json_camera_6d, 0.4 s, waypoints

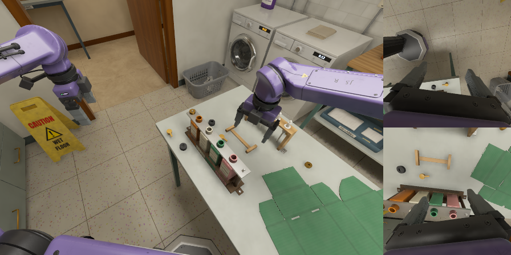R 203 9 568, -1 62 78, 76 51 -40, 94. L -342 -58 550, 0 63 78, -21 -76 61, 94. Base. Camera 650, 0 -62 -78
{"right": {"position": [0.203, 0.009, 0.568], "rotation": [0.647, -0.594, 0.478, 0.763, 0.510, -0.398], "gripper": 0.094}, "left": {"position": [-0.342, -0.058, 0.550], "rotation": [-0.979, 0.162, -0.127, -0.206, -0.763, 0.613], "gripper": 0.094}, "base": [0.000, 0.000, 0.000]}

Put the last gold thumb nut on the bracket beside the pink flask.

{"right": {"position": [0.331, 0.025, 0.564], "rotation": [-0.151, -0.771, 0.619, 0.988, -0.120, 0.092], "gripper": 0.094}, "left": {"position": [-0.342, -0.057, 0.550], "rotation": [-0.979, 0.161, -0.128, -0.206, -0.763, 0.613], "gripper": 0.094}, "base": [0.000, 0.000, 0.000]}
